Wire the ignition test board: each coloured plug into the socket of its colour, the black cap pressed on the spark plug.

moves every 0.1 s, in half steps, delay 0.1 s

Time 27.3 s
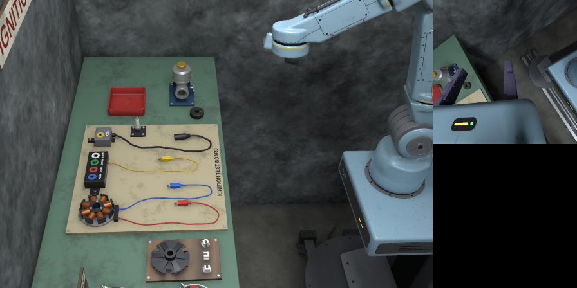C543 R563679531528563572594499465072e620609489

hold
R494502496498500501500
R484506492497498503500
R467514484494498507500
R451520475491498510500
R432528468487498514500
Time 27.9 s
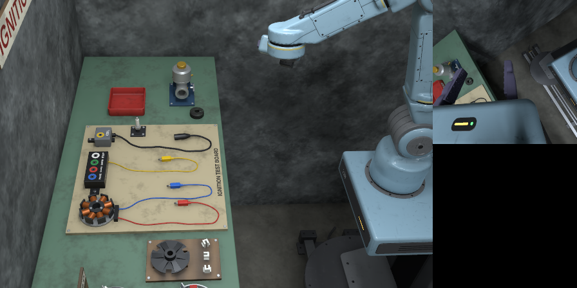C543 R557681528525567570594501466072e617609489

R418538459481500521500
R411544453475504528500
R411546453471508529497
R411548453468512533500
R413550454468516533490
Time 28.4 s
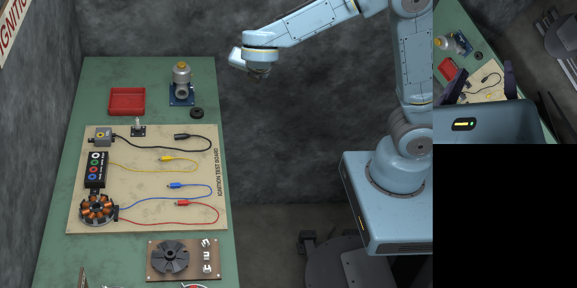C543 R534693517510584554591515461069e604613489

R416550455466520534500
R416552455464524533482
R419552456464526533500
R422552459465528530477
R422552459465532530500
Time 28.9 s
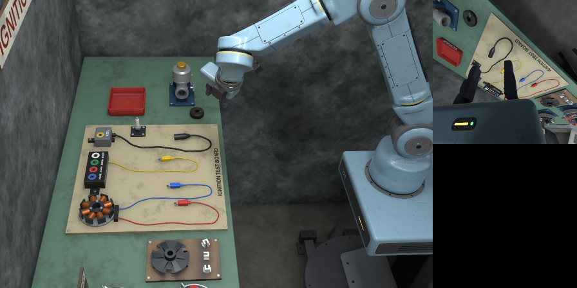C543 R511707504490596526574525437043e590619492

R423556461464536528481
R425558460464538528500
R427560461465540526500
R431562466466540523500
R432570468467542520500
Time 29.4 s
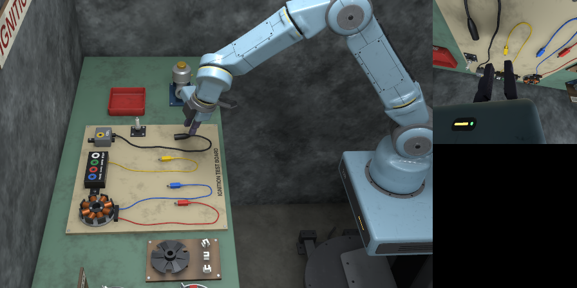C543 R490722494469595501541514410019e576628495

R445564473474536515500
R461552480482526510500
R478534490490516506500
R490518496495508504500
R497508499
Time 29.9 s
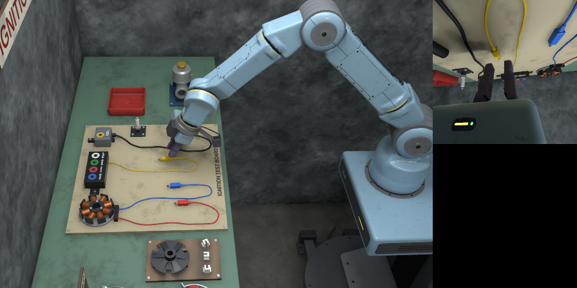C543 R479736488459591494517501401019e564639495

R497504499498502501500
hold
R501500502500500500500
hold
R500500500
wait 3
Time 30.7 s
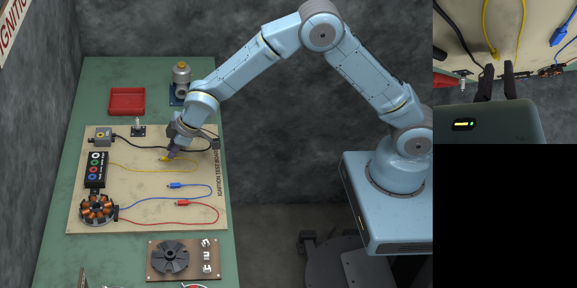C543 R478737488458591493516500401019e563640495

R496502502
R491508504
R488516507
R488522507
R489524505
R493526503
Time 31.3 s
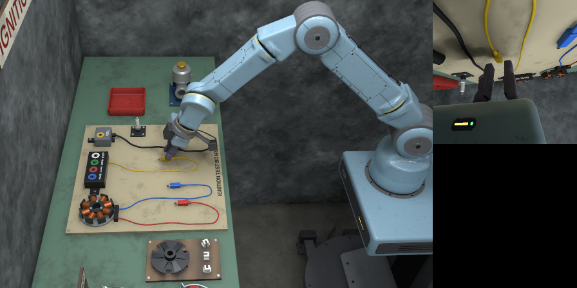C543 R476740489458591493516500401019e560643496

R496520502501502502500
R500510500
R502504499500500500500
hold
hold
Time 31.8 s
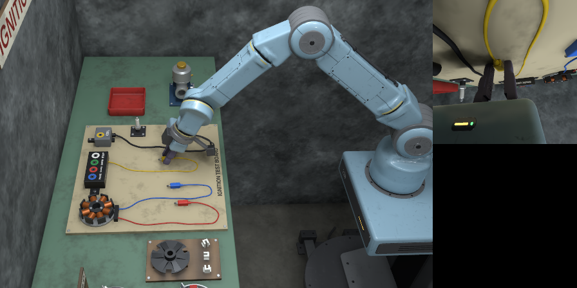C543 R475744490457590494515500401019e558645496

R500502500500500500481
hold
hold
hold
hold
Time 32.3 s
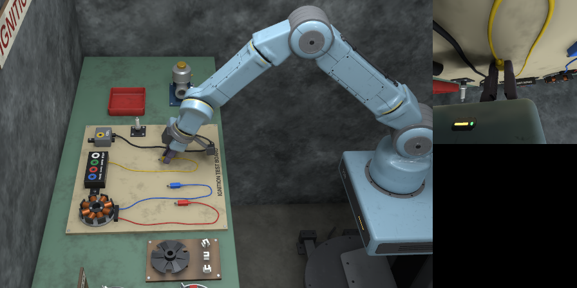C543 R475744490457590494515500401012e558645496

hold
hold
hold
R499490498498502501500
R497476499496508500500
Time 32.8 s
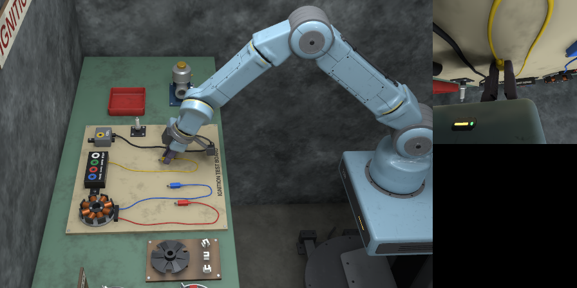C543 R475744490457590494515500401011e558645496

R495464504488522503500
R490460506481536506500
R484458509473550507500
R478458509466560508500
R475464513463564509500
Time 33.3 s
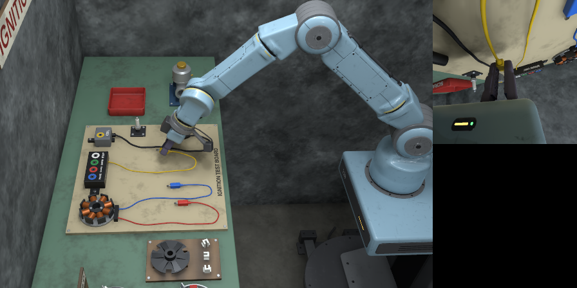C543 R473735491452587493489486402011e562641496

R473470513459562511500
R472474516457562512500
R471476519456560510500
R470480517456558508500
R471486519454558509500
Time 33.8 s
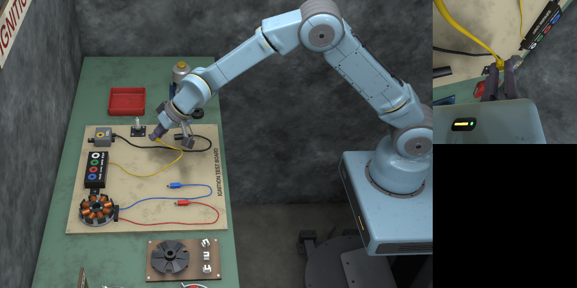C543 R466727495439579493441449437011e563640496

R471488519450558510500
R471488519450556510500
R469490519450552510500
R470494517448552511500
R469496519446550510500
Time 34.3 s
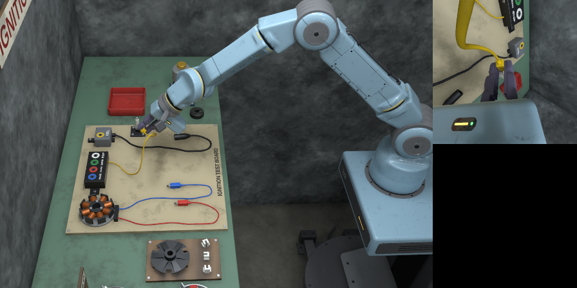C543 R457723500428569494430428504011e561642502

R468496518444548511500
R467498520442546511500
R467500518440546512500
R467502518440544512500
R464504517438542513500e488574579
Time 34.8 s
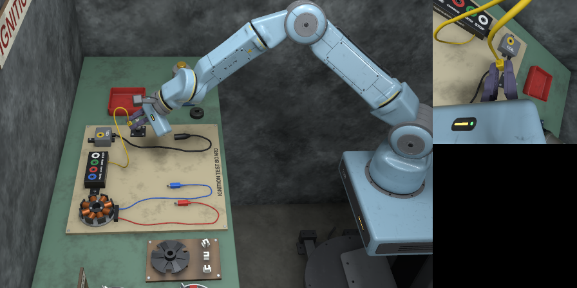C543 R449723505419558495455443569011e559652521

R461510516438540513500e486584569
R462514512440538512500
R467514510448530511500
R474512505463520509500
R484510503478512505500
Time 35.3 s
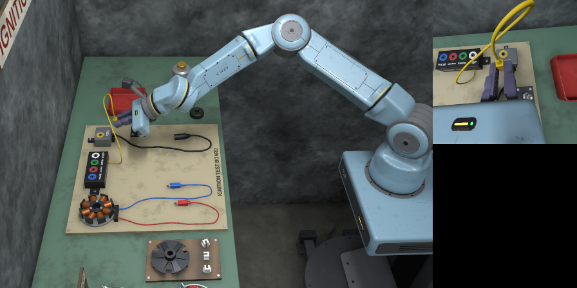C543 R439726509411546497491489599011e555674538

R493506499490506502500
R498502496496502502500
hold
hold
R500500500
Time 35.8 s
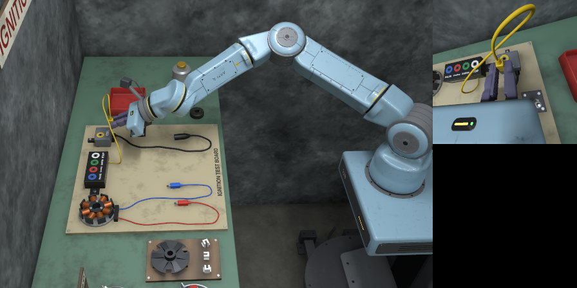C543 R437728509410543498498500600011e554680539

hold
hold
R494502500
R487504499
R477508497
R471510497
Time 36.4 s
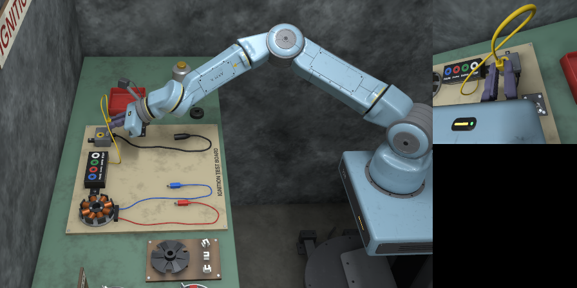C543 R435728509410543498497500600011e553680538

R469516498
R474516500
R485512500
R494508500
R500510500
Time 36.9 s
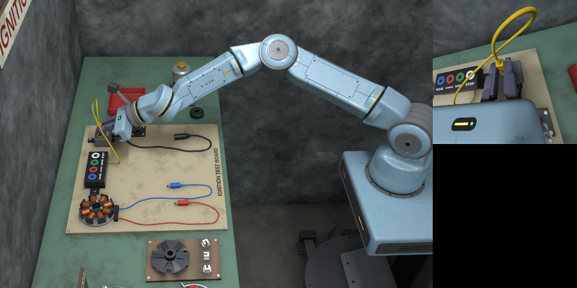C543 R428732509410543498497500600011e548685532

R500512500
R500514500
R500520500
R500530500
R501536502
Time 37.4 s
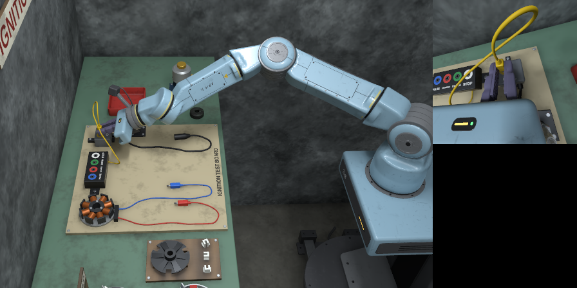C543 R428734508409542497497500600011e548687533

R501544502
R501548502
R499548503
hold
hold
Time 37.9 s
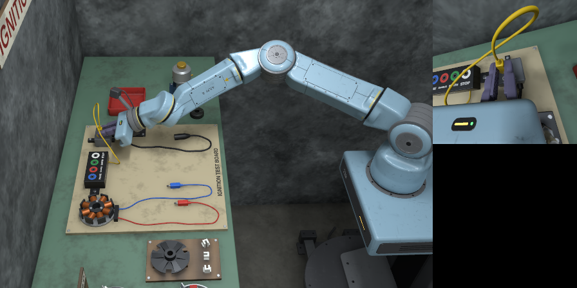C543 R428735508408540498497499600011e548691534

R500532500
R500516500
R500506500
R500500500
R500498500
hold
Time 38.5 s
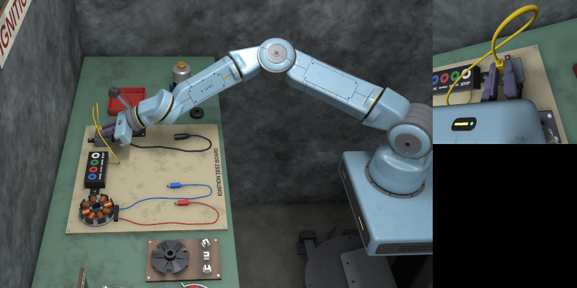C543 R428735508410543498497500600011e548688533

hold
R500498500500500500510
R500498500500500500508
hold
R502500499
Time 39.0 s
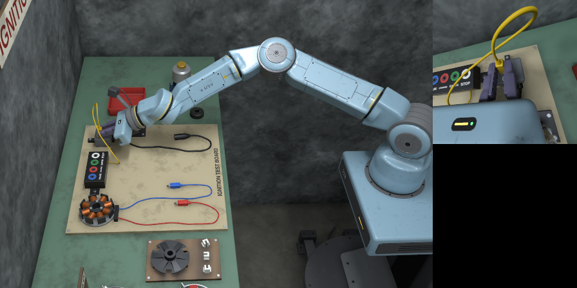C543 R428735508410543498497500600017e548687532

hold
hold
hold
hold
R511496500
R526492500
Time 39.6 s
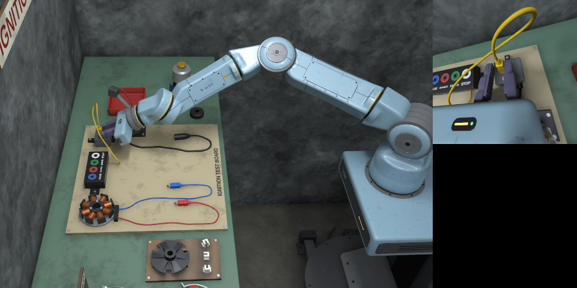C543 R428735508410543498497500600019e548687532

R546486500
R559478497504498500500
R567474489524488496500
R570474481546476490500
R562476476557468487500e527396467
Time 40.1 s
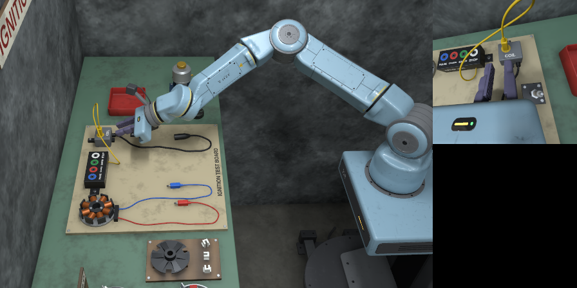C543 R443730506411545497491487599019e555679541

R553480471562464487500
R546484465564460486500
R545486462561458485500
R541490459559456486500
R540492457559456486500
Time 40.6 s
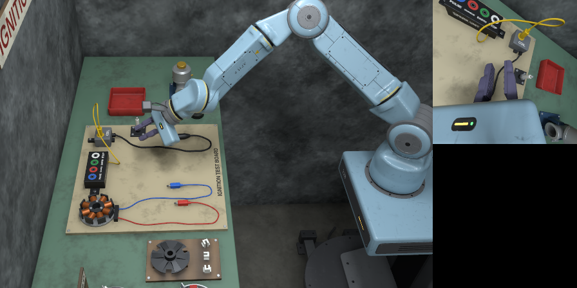C543 R457725498419558496454441567019e562652526

R539494453557454487500
R536494452554454488500
R535498455549456488500
R532500456545458488500
R533502454546454490500
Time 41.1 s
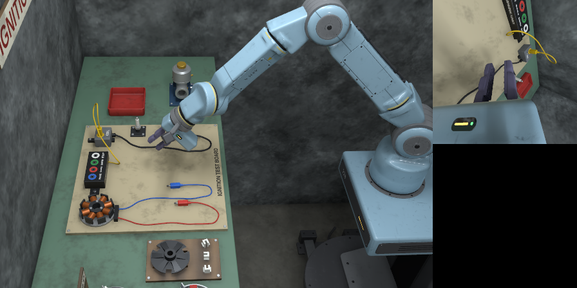C543 R467723485429570496430429507019e566637498

R535504448547450489500
R537506448547448487500
R539508442547444487500
R538512447545444488500
R538514445543442488500
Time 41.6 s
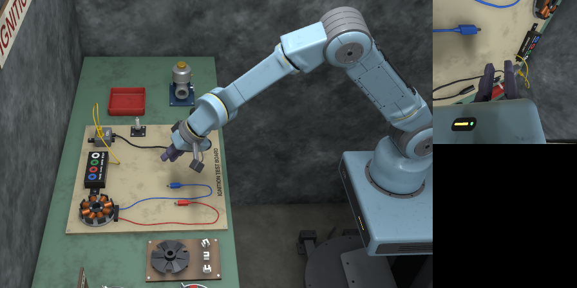C543 R477724471440580495436448443019e571633473

R534516442540442487500
R533520445538440488500
R532526447537438489500
R532532452536436487500
R526534459529444488500e494514474
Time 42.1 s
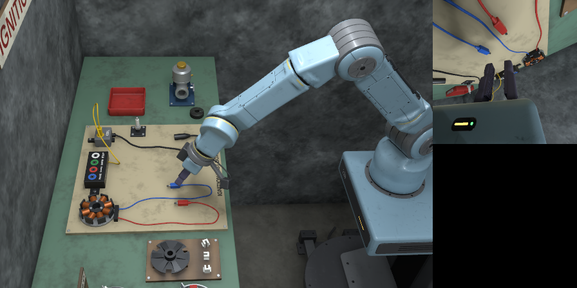C543 R486730456452588496478484404019e574634462

R515532474522456491500
R508524488513470495500
R503514497507486497500
R502506499504494498500
hold
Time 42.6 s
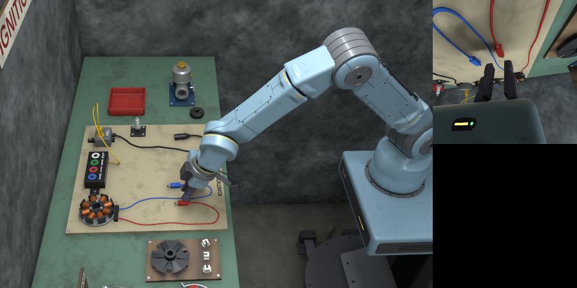C543 R489736451460591497508500400019e572637458

hold
hold
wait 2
R496506500
R493516499
R493528499
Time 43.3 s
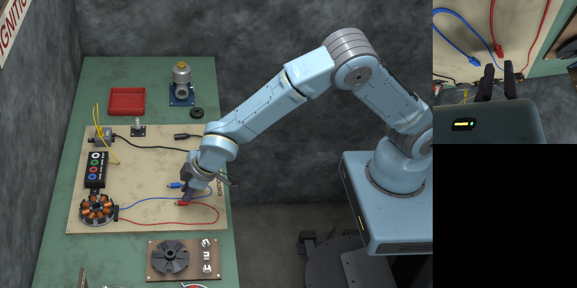C543 R489737451460592496509500400019e571637458

R494534500500502500500
R496526502
R498514501
hold
hold
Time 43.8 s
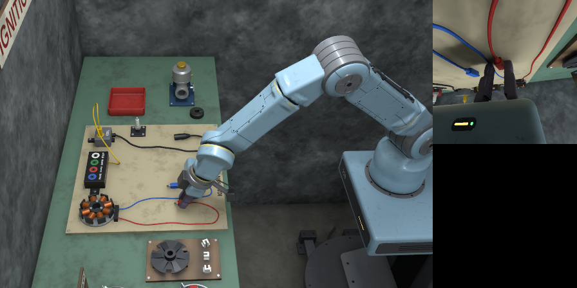C543 R488743451460592497508500400019e568641458

R500502500500500500481
hold
hold
hold
hold
hold
